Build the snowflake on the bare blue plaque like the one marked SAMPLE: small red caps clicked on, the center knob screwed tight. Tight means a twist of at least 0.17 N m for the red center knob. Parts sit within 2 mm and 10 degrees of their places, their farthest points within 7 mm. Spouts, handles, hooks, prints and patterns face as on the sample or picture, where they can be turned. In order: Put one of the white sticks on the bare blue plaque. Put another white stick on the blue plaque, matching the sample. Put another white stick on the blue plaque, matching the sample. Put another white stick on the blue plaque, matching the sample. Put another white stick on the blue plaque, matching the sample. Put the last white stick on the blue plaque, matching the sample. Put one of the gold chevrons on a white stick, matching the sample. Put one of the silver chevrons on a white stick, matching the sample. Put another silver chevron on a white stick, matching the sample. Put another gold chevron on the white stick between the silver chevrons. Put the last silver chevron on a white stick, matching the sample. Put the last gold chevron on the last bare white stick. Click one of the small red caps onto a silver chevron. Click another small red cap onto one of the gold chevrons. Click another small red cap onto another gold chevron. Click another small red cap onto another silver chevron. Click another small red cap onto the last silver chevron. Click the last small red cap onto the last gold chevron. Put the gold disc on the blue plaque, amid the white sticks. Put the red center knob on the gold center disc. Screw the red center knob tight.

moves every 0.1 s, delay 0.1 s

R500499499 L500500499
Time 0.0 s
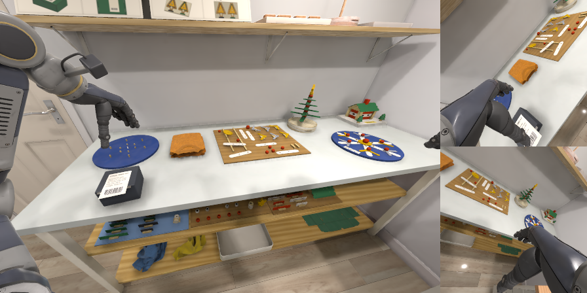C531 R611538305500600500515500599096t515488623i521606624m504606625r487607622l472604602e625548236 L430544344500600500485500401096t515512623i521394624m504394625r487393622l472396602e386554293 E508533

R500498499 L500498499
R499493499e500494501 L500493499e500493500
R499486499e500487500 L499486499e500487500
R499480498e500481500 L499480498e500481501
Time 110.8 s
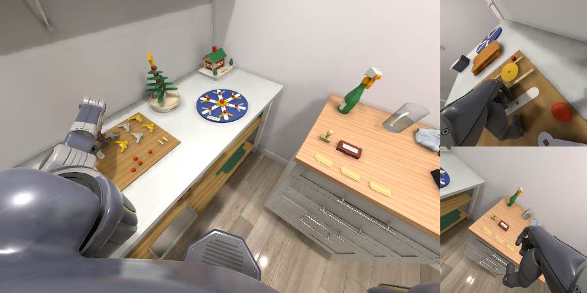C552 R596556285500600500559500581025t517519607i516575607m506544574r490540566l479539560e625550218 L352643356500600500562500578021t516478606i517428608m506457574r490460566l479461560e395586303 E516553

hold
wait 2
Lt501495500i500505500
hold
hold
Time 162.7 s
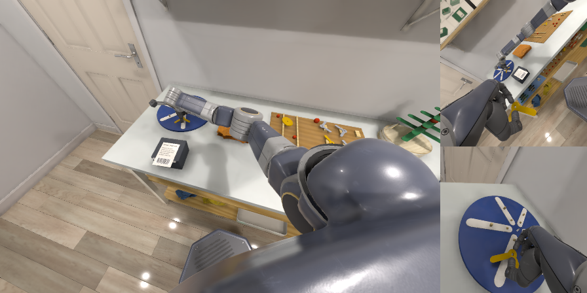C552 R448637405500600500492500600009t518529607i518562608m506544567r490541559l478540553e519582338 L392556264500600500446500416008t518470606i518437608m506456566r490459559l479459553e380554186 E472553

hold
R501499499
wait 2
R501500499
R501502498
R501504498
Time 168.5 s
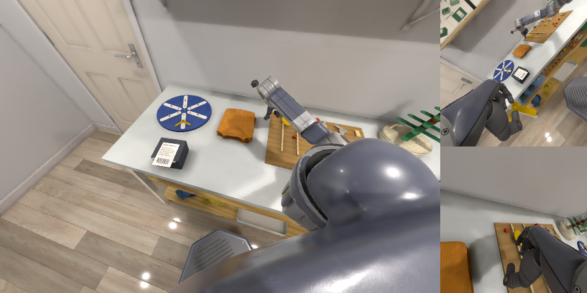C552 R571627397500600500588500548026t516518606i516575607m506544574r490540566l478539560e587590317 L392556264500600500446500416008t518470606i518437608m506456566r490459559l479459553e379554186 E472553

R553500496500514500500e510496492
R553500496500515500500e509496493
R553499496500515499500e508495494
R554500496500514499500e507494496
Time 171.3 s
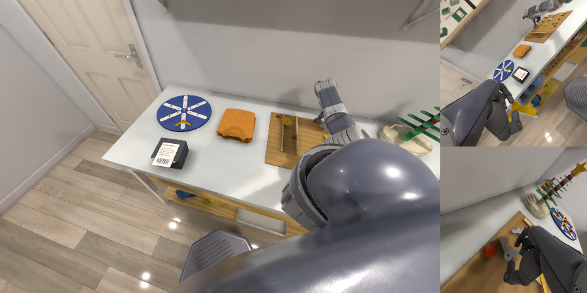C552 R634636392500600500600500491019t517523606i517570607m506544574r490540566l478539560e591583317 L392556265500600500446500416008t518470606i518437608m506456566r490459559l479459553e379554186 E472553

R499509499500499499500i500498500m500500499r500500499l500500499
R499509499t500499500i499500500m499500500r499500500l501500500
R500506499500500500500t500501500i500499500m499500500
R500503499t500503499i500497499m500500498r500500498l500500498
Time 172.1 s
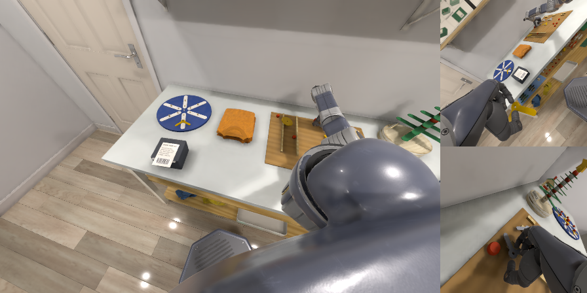C552 R634640392500600500600500491017t517524606i517569607m506544574r490540566l479539560e589585317 L392556265500600500446500416008t518470606i518437608m506456566r490459559l479459553e379554186 E472553

Rt501505500i501496500
hold
Ri500496500
Rt500502500i500496500
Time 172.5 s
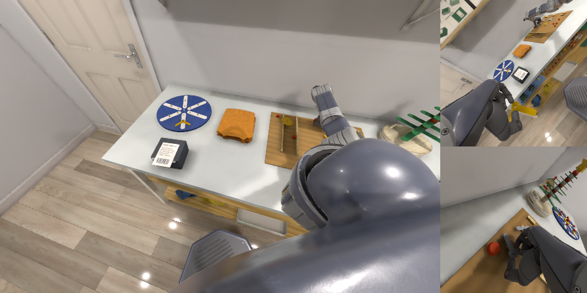C552 R634640392500600500600500491011t518528606i518565607m507544574r490540566l478539560e589585317 L392556265500600500446500416008t518470606i518437608m506456566r490459559l479459553e379554186 E472553

Ri500496500
Rt500502500i501496500
Rt500499500i500499500
Rt500502499i500498499m500500499r500500498l500500498
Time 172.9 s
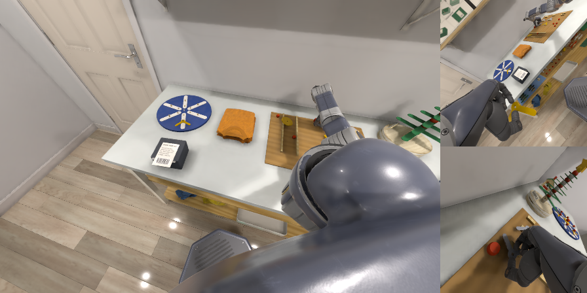C552 R634640392500600500600500491009t517529607i518562608m507544574r490540566l478539560e589585317 L392556265500600500446500416008t518470606i518437608m506456566r490459559l479459553e379554186 E472553

Rm500500497r500500497l501500497
Rt500504499i500497499r500500497
Rm500500497r500500497l501501497
Rm500500497r500500497
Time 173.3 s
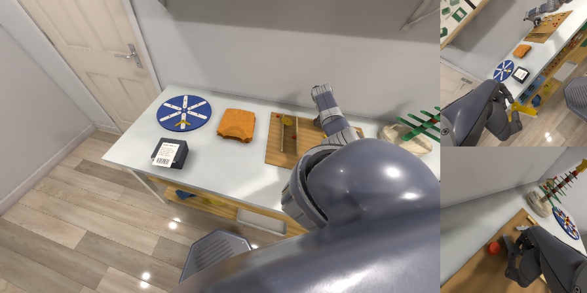C552 R634640392500600500600500491008t517530607i518563608m507544571r490540563l479539557e589585317 L392556265500600500446500416008t518470606i518437608m506456566r490459559l479459553e379554186 E472553

Rm500500497l500500498
R500498499m500500497r500501498l500501498
R500497499
R500493499
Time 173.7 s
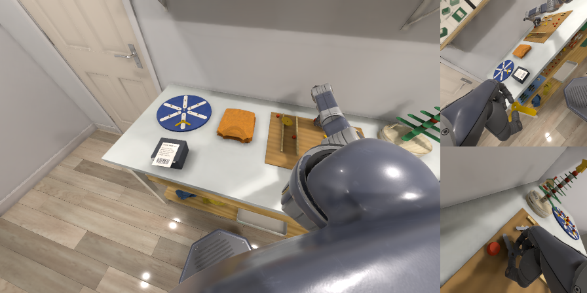C552 R634640392500600500600500491008t517530607i518563608m507544567r490541560l479541554e590585317 L392556265500600500446500416008t518470606i518437608m506456566r490459559l479459553e379554186 E472553

R500489499
R499486499500499500500
R497484501500497500500
R494484504500493500500
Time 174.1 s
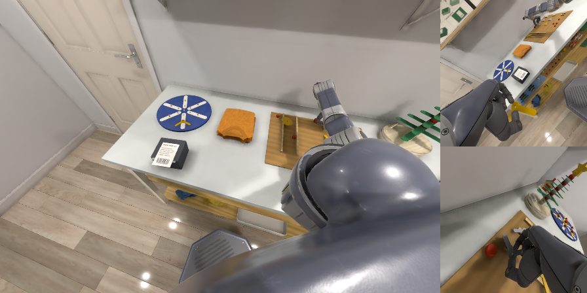C552 R634635393500600500600500493008t517530607i518563608m507544567r490541560l479541554e591583317 L392556265500600500446500416008t518470606i518437608m506456566r490459559l479459553e379554186 E472553

R490484508500489500500e506494495
R486485511500486500500
R484486513500483500500
R483488514500481501500
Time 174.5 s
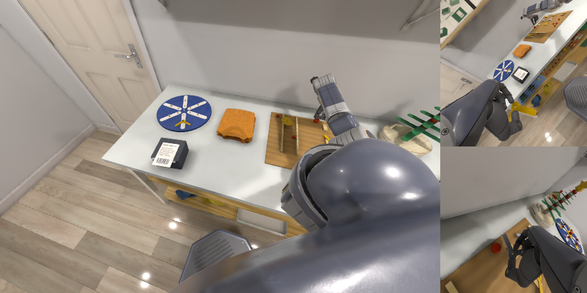C552 R628628398501600500599499514008t517530607i518563608m507544567r490541560l479541554e593582315 L392556265500600500446500416008t518470606i518437608m506456566r490459559l479459553e379554186 E472553

R483487514500481500500
R482487514501482500500
R482487514501482500500
R483487513500481500500
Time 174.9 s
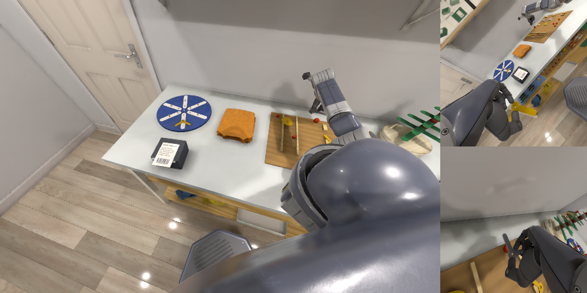C552 R620623404501600500591499541008t517530607i518563608m507544567r490541560l479541554e594581314 L392556265500600500446500416008t518470606i518437608m506456566r490459559l479459553e379554186 E472553

R483487514500481500500
R483487514500481501500
R482487514501481501500e501493503
R483487514501482500500
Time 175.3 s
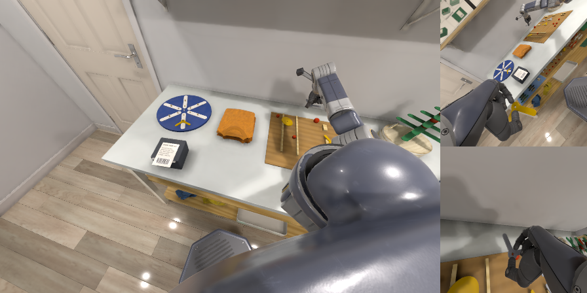C552 R613618411500600500576500565008t517530607i518563608m507544567r490541560l479541554e594579315 L392556265500600500446500416008t518470606i518437608m506456566r490459559l479459553e379554186 E472553

R483487513500482500500
R483488513500482500500
R486489512501484500500
R489491509501488500500
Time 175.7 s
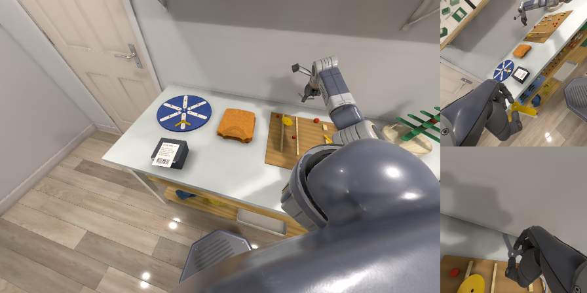C552 R606613417500600500556500583008t517530607i518563608m507544567r490541560l479541554e593577317 L392556265500600500446500416008t518470606i518437608m506456566r490459559l479459553e379554186 E472553

R492493505500492500500
R496496502500496500500
hold
hold
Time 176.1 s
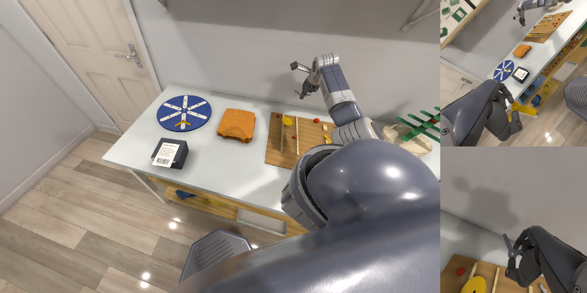C552 R604611419501600500550499587008t517530607i518563608m507544567r490541560l479541554e592576319 L392556264500600500446500416008t518470606i518437608m506456566r490459559l479459553e379554186 E472553

hold
B501502504
B503507517
R499499499500499500500 B507515535
B510522550
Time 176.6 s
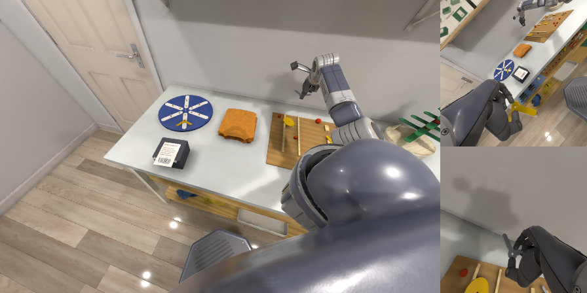C552 R603612419500600500550500587008t517530607i518563608m507544567r490541560l479541554e588576320 L391556265500600500446500416008t518470606i518437608m506456566r490459559l479459553e377554184 E472553

B511527559
R496497498 B511528563
B511527560
B510523551
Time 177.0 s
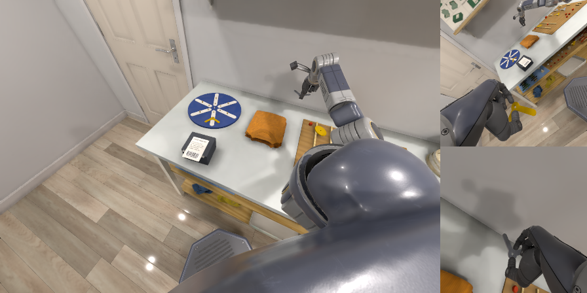C552 R604611419501600500549499587008t517530607i518563608m507544567r490541560l479541554e590576320 L391557264501600500447500416008t518470606i518437608m506456566r490459559l479459553e379555183 E472553

B507516537
B503508520
B503502510
B508500518
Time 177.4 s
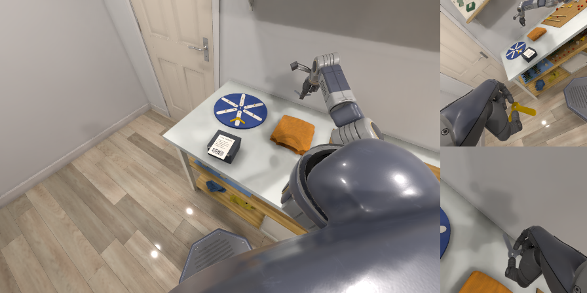C552 R604611419501600500549499587008t517530607i518563608m507544567r490541560l479541554e594576319 L392557264501600500446501416008t518470606i518437608m506456566r490459559l479459553e380555186 E472553

B516500536
B523502551
B527503560
B528504562
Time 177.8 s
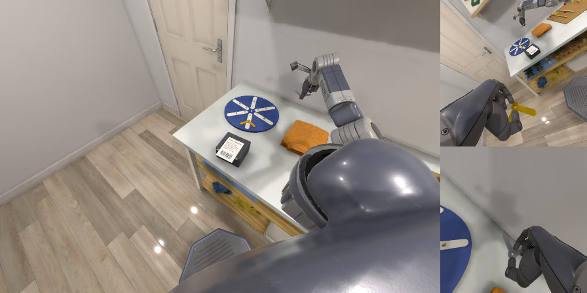C552 R603612419500600500549500587008t517530607i518563608m507544567r490541560l479541554e588576322 L391556265500600500446500416008t518470606i518437608m506456566r490459559l479459553e378554185 E472553

B526503558
B521502547
B514501532
B506501515
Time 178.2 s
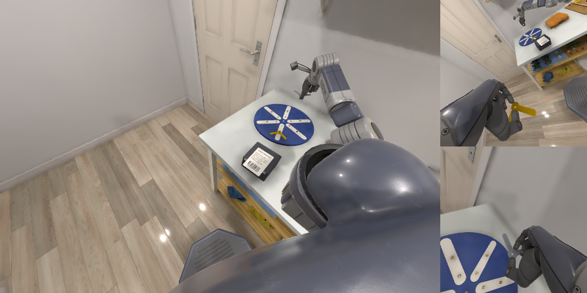C552 R604611419501600500549500587008t517530607i518563608m507544567r490541560l479541554e592576319 L392557264500600500446500416008t518470606i518437608m506456566r490459559l479459553e380555184 E472553

hold
hold
hold
hold
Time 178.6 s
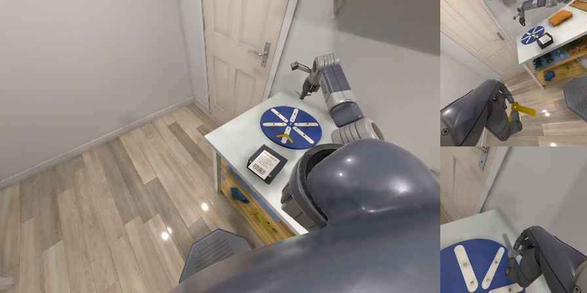C552 R604611419500600500549499587008t517530607i518563608m507544567r490541560l479541554e592576319 L392556264500600500446500416008t518470606i518437608m506456566r490459559l479459553e379555186 E472553

hold
hold
hold
hold
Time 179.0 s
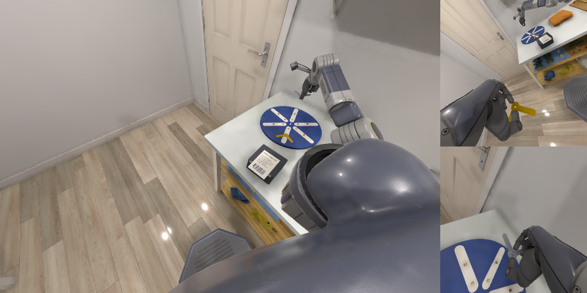C552 R604612419500600500549500587008t517530607i518563608m507544567r490541560l479541554e592576318 L392556265500600500446500416008t518470606i518437608m506456566r490459559l479459553e379554186 E472553

hold
R500503499
R501509499
R502518498
